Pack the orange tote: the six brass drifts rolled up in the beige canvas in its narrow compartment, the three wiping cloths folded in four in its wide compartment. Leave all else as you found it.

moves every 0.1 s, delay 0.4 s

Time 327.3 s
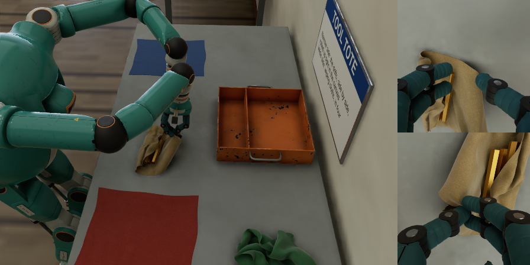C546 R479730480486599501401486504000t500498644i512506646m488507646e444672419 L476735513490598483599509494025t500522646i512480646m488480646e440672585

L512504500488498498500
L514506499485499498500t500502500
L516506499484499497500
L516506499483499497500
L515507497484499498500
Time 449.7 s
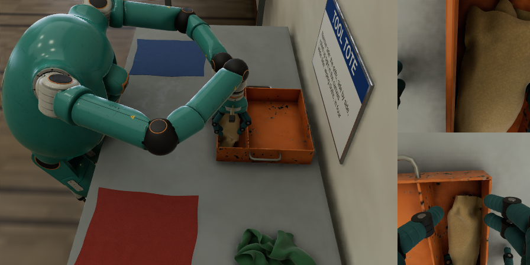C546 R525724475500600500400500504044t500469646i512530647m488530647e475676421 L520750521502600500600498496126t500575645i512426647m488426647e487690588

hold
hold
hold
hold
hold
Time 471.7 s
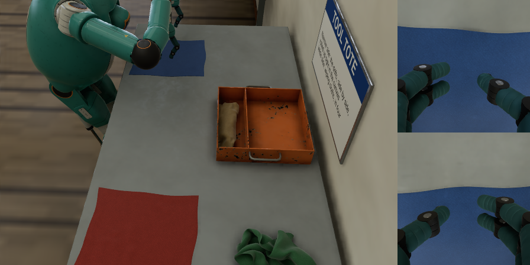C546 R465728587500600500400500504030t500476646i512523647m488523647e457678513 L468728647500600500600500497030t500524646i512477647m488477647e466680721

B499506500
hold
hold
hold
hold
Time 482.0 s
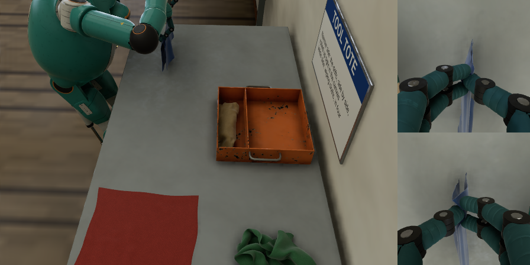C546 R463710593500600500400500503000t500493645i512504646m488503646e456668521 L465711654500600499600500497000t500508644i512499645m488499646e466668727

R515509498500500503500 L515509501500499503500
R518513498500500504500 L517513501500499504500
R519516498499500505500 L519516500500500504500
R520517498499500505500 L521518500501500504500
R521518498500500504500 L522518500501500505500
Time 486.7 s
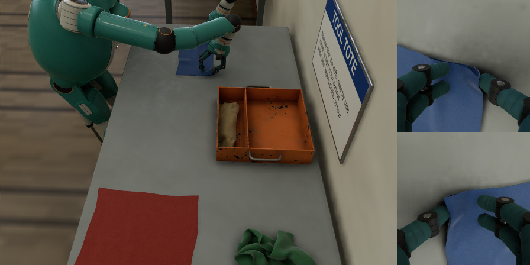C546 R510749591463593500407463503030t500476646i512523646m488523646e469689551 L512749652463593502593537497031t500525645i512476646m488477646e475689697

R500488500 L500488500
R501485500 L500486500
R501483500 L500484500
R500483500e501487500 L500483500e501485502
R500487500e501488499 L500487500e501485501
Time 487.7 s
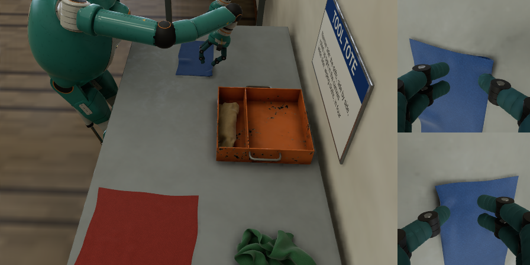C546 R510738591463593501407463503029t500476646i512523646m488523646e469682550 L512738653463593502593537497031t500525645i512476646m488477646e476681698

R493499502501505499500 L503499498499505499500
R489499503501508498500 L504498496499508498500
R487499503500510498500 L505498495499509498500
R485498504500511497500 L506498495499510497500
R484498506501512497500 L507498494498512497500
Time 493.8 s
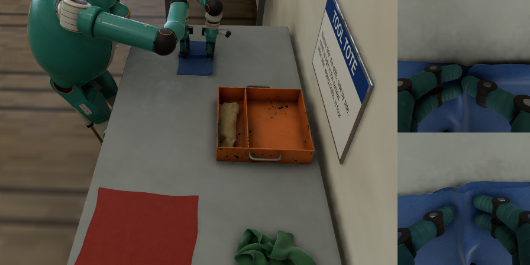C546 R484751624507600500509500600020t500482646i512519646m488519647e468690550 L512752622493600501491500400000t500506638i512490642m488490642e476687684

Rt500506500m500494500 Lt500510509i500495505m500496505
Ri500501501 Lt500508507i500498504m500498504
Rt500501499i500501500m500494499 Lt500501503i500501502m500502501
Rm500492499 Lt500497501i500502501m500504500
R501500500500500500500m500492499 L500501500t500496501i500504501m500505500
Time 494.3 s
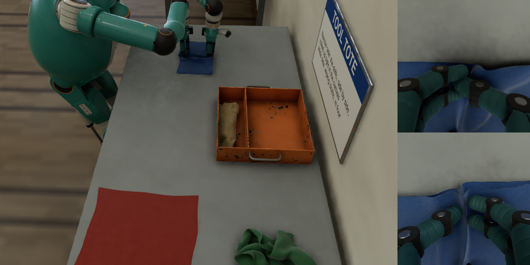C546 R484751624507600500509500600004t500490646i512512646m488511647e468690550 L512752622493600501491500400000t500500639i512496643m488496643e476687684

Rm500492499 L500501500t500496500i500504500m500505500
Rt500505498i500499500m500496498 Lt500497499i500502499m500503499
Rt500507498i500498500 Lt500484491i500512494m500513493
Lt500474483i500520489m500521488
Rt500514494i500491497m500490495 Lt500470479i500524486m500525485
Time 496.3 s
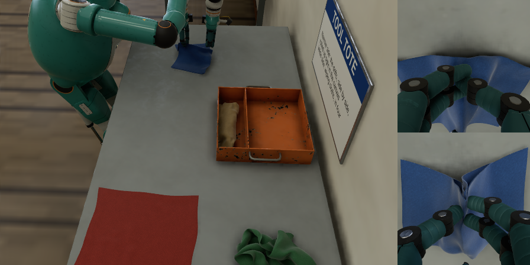C546 R484735624507600500509500600000t500491646i512510645m488506647e469682550 L512736621493600501491500400000t500499642i512500645m488501645e477678684

Lt500505501i500495502m500495502
Lt500506501i500494502m500494502
hold
hold
Lt500510502i500489503m500489503
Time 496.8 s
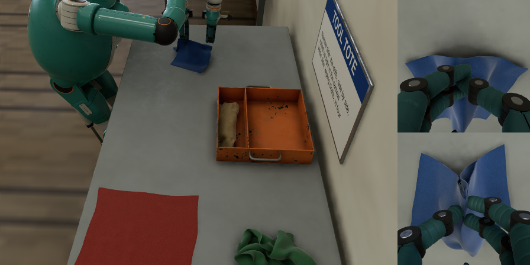C546 R484731624507600499509500600000t500491646i512510645m488506647e470680550 L512732621493600501491500400000t500500642i512500645m488500645e477676684

L500500500t500522503i500478504m500477504
L500499500t500531503i500469504m500467504
Lt500528503i500472502m500472502
L500499500t500515501i500484500m500485500
L500499500i500493499
L500498500t500501500i500499499m500499499
Lt500499500m500501499
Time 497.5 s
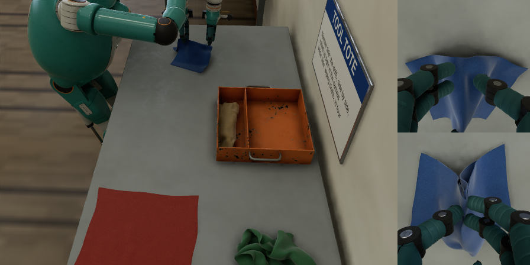C546 R484731624507600499509500600000t500491646i512510645m488506647e470680550 L512731621493600501491500400030t500524644i512478648m488477648e477676684

hold
Li500501500
Lt500499501m500501500
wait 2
Lt500498500i500501499m500501499
hold
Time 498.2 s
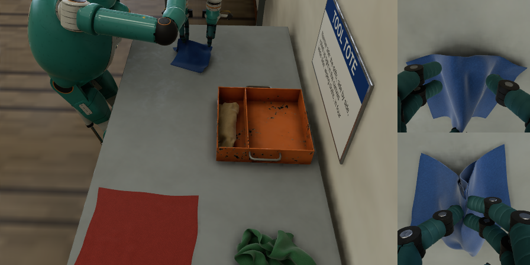C546 R484731624507600499509500600000t500491646i512510645m488506647e470680550 L512731621493600501491500400048t500533645i512468647m488468647e477676684

Lt500499500
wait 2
R500503500 L500501500
R500506500500500499500 L499503500
R500509500 L499506500500500499500
R500512500500500499500 L499507500
R500516500499500498500 L498508500500500498500
R500517500499500498500 L498509500500500498500
R500517500500500498500 L498510501500500498500
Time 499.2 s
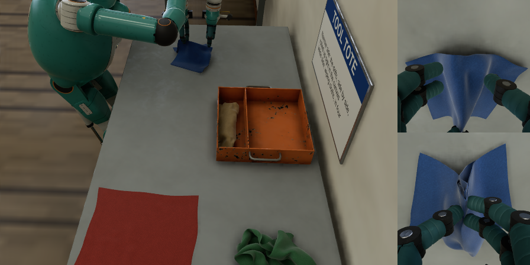C546 R484733624507600499509500600000t500491646i512510645m488506647e470680550 L512732621493600501491500400044t500531645i512470646m488470646e477676684

R500517500500500498500 L499509500
R499516500500500498500 L499508500500500498500
R500513500500500498500 L499507500
R500511500 L499506500499500499500
R500510500500500499500 L499505500499500499500
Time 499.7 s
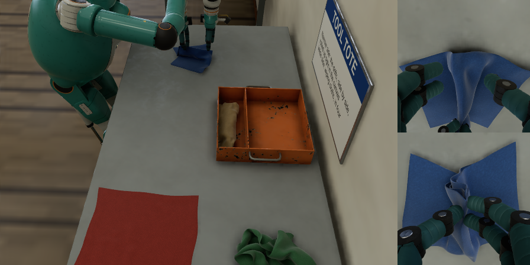C546 R484741624510599499509500600000t500491646i512510645m488506647e469685550 L511736621497600501491500400044t500531645i512470646m488470646e477678686

R500508500500500499500 L499505500500500499500
R500506500 L499504500
hold
hold
hold
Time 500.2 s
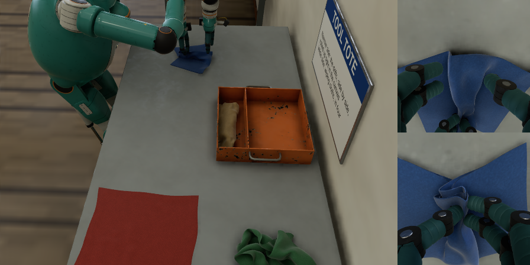C546 R484748624513599499509500600000t500491646i512510645m488506647e468688550 L511740621499600500491500400044t500531645i512470646m488470646e477680687

L500503500
L500506500
L500509501
L500510501
L499511501
L499510501
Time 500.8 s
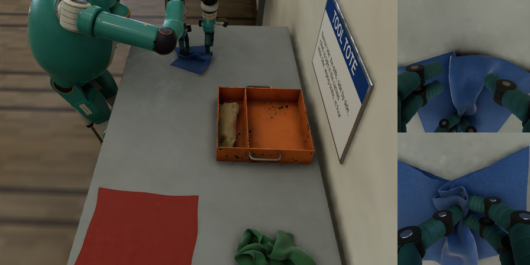C546 R484749624513599499509500600000t500491646i512510645m488507647e468689550 L511741621500600500491500400044t500531645i512470646m488470646e476681687

L500508500
L500506500
hold
hold
hold
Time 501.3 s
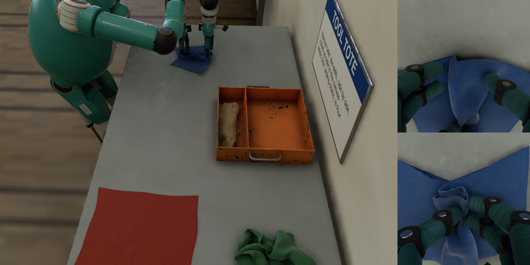C546 R484749624513599499509500600000t500491646i512510645m488507647e468689550 L510746622499600500491500400044t500531645i512470646m488470646e476683688

Lt500495500i500504500m500504500
hold
Lt500495500i500504500m500504500
Lt500495500i500504500m500504500
Lt500495500i500504500m500504500
Lt500495500i500504500m500504500
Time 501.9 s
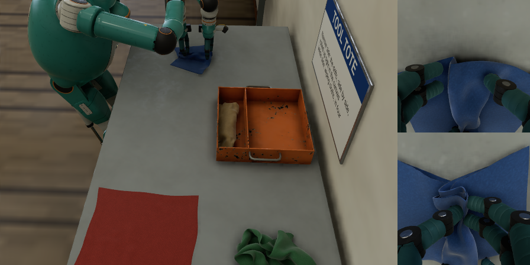C546 R484749624513599499509500600000t500491646i512510645m488507647e468689550 L510748622499600500491500400043t500530645i512470646m488471646e476684688

Lt500495500i500504500m500504500
Lt500495500i500504500m500504500
Lt500495500i500504500m500504500
Lt500495500i500504500m500504500
Lt500495500i500504500m500504500
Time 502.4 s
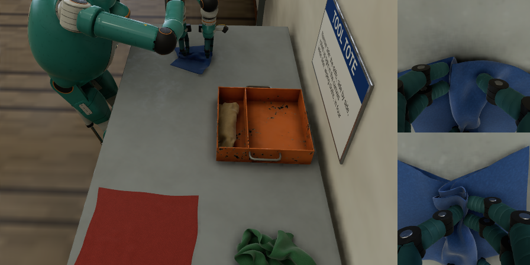C546 R484749624513599499509500600000t500491646i512510645m488507647e468689550 L510748622499600500491500400029t500523645i512476646m488476646e476684688

Lt500495500i500504500m500504500
Lt500495500i500504500m500504500
Lt500495500i500504500m500504500
Lt500495500i500504500m500504500
Lt500495500i500504500m500504500
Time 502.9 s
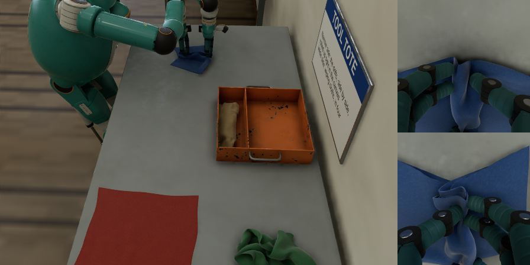C546 R484749624513599499509500600000t500491646i512510645m488507647e468689550 L510748622499600500491500400015t500515645i512482646m488482646e476684688

Lt500495500i500504500m500504500
Lt500495500i500504500m500504500
Lt500495500i500505500m500505500
Li500505500m500505500
Li500506500m500506500
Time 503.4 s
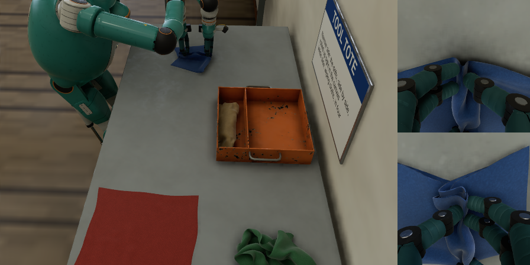C546 R484749624513599499509500600000t500491646i512510645m488507647e468689550 L510748622499600500491500400002t500507646i512488646m488488646e476684688

Li500507499m500507499
Li500508499m500508499
Lt500494497i500504498m500504498
Lt500483491i500513494m500512494
Lt500472483i500521489m500521489
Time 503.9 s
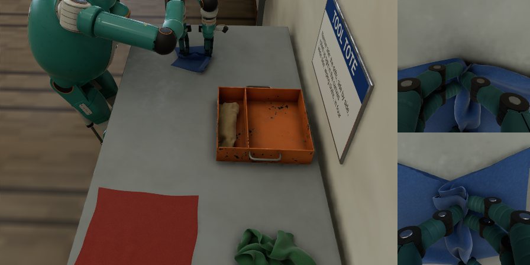C546 R484749624513599499509500600000t500491646i512510645m488507647e468689550 L510748622499600500491500400000t500505647i512491648m488491648e476684688

Lt500465476i500527485m500527485
hold
Lt500467477i500526485
hold
hold
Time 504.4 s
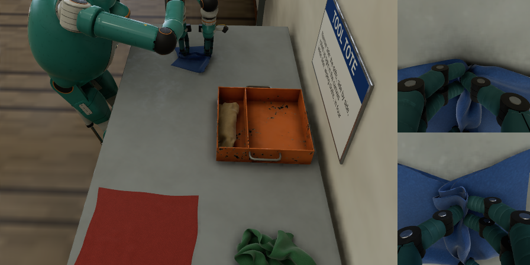C546 R484749624513599499509500600000t500491646i512510645m488507647e468689550 L510748622499600500491500400000t500505647i512493648m488493647e476684688

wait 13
R500498500 L500499500
R500496500 L500496500
R500493500 L501493500
R500490500 L501490500500500501500
R500487500500500501500e502489500 L500488500
R501486500 L500487500500500502500
R501487500500500501500 L500487500
R500487500500500501500 L500488500500500502500
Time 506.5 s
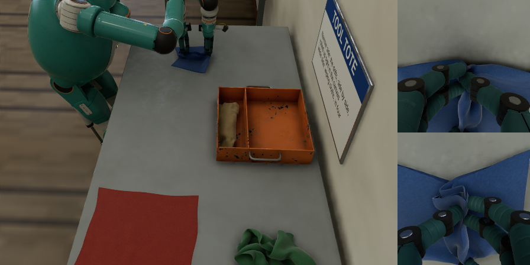C546 R484747624513599499509500600000t500491646i512510645m488506647e469688550 L510746622499600500491500400000t500505647i512494647m488494647e476683688

R500488500 L500489500
R500489500500500501500 L500490500501500501500
R500491500 L500491500
R500492500500500501500 L500493499500500501500
R500494500 L500494500
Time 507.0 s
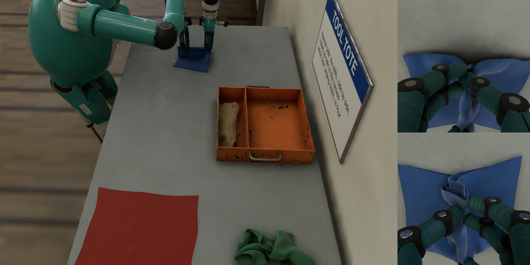C546 R484740624512599499509500600000t500491646i512510645m488506647e469684550 L510739622496600500491500400000t500505647i512494647m488494647e477680687

R500495500 L500495500
hold
hold
hold
R500497500 L500497500
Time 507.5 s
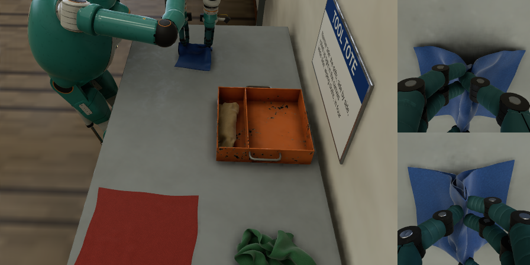C546 R484735624510599499509500600000t500491646i512510645m488506647e470681550 L510735622495600501491500400000t500505647i512494647m488494647e477678686

R500494500 L500494500500500501500
R500490500 L500490500
R500486500 L500488500
R500482500500500501500 L501483500500500501500
R501480500 L501480500
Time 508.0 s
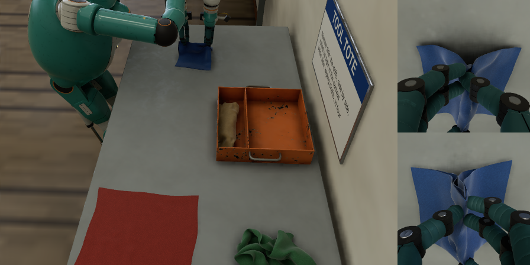C546 R484734624510599499509500600000t500491646i512510645m488506647e470681550 L510733622495600501491500400000t500505647i512494647m488494647e477677686

R501478500 L500479500501500501500
R500477500 L500480500501500501500
R500480500500500501500 L500481499500500501500
R500482500 L500483500500500501500
R500484501e500486501 L500484500
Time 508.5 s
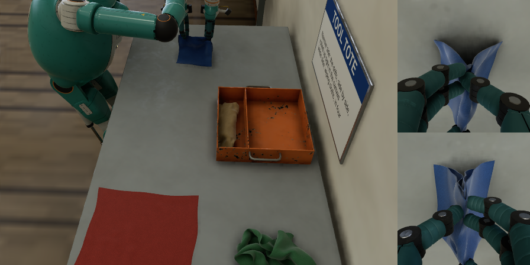C546 R484726624510600499509500600000t500491646i512510645m488506647e470676551 L511726622493600500491500400000t500505647i512494647m488494647e477673686

R500486500e499483500 L500486501500500501500
R499491498500497500500e498486497 L500491502500497501500
R499495497500493500500e498490495 L500495503500493500500
R499497496500491500500e498494495 L499497504500491500500
R498496496500490501500 L498497505500490500500
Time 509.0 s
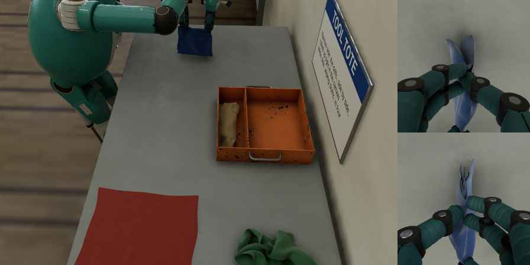C546 R484715624509600499509500600000t500491646i512510645m488506647e470670551 L510715622492600501491500400000t500505647i512494647m488494647e477668684

R498495496500489501500 L498495506500489500500
R499496495500488500500 L497496506500488501500
R499495494500487500500 L497495506500487500500
R499495494500486500500 L497494506501487500500
R499494494500486500500 L496494507500486500500
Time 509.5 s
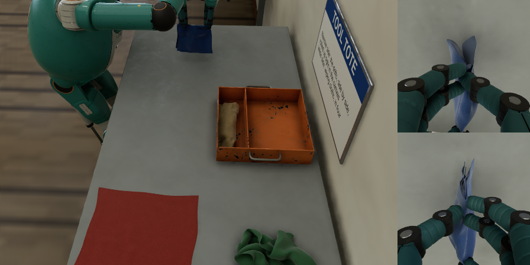C546 R483712622508600500495500600000t500491646i512510645m488506647e469665549 L510713624491600499505500400000t500505647i512494647m488494647e476666686

R499494494500486500500 L495494507500485500500
R500494494500485500500 L495494508500484501500
R500494494500484500500 L495493507500484501500
R501493493500483501500 L494493507500484500500
R501493494500483501500 L493493507500484500500
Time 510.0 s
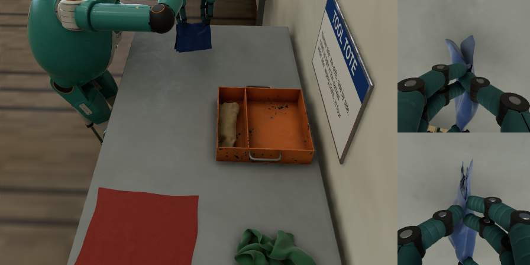C546 R483709619508600503470500595000t500491646i512510645m488506647e468665545 L508710627492600497530500405000t500504647i512494647m488495647e476665691

R501493494500483500500 L492493507500483500500
R502493494500483500500 L492493507500483500500
R503492495500483500500 L492493507500483501500
R503493495500483500500 L492493506501483501500
R503493495500483500500 L491493506501483500500
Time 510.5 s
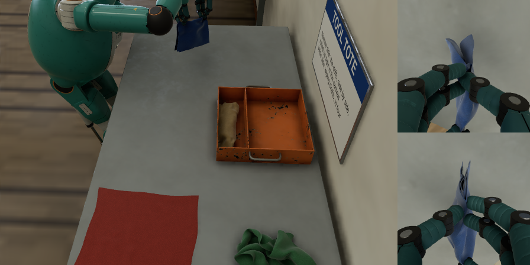C546 R483705616507600505443500582000t500492646i512510645m488507647e467664542 L505706631493600495557500418000t500504647i512494647m488495647e475663698

R503493495500483500500 L491493506500483500500
R503493496500484500500 L491493505500483500500
R504494497500484500500e499495498 L491493504500484501500
R504494497500484500500e498489498 L491493503500485501500
R504494498500485500500e497487498 L491494504500485500500
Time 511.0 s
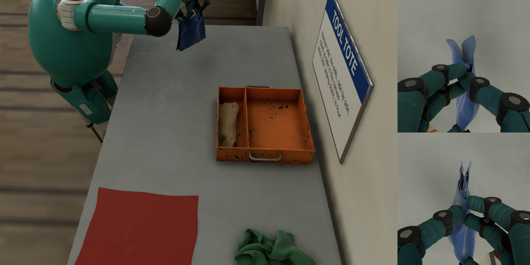C546 R484701613505600507420500560000t500492645i512510645m488506647e466664539 L500702634495600494580500440000t500504646i512494647m488496647e474661704

R503493499500486500500e498490499 L491493503500485500500
R503494499500486500500 L491494502500486500500
R504495498500487500500 L492495502500487500500
R504494499500488500500 L493494502500488500500
R503496499500489500500 L493496501500489501500
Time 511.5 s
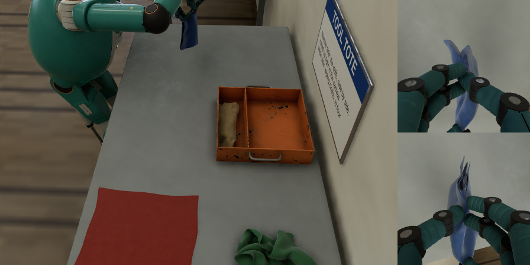C546 R486698611503600508406500534000t500492645i512510645m488506647e465660538 L495699636497600492594500466000t500504646i512494647m488496647e472659709

R503496500500490500500t500530481 L493496501500490501500
R503496500500491500500 L494496501500491500500
R502497500500493500500 L496497501500492500500
R501499500500496500500 L497498500500495500500
hold
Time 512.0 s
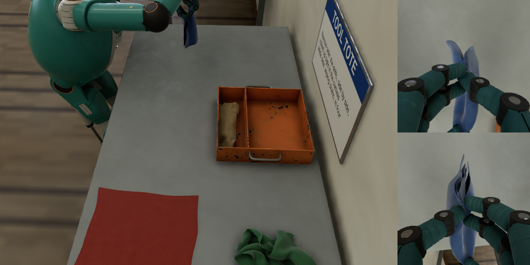C546 R488695611501600509401500512000t500493645i512508645m488506647e465659538 L491696637498600491599501488000t500504646i512494647m488496647e471656711

R500500500 L500500500
hold
hold
hold
hold
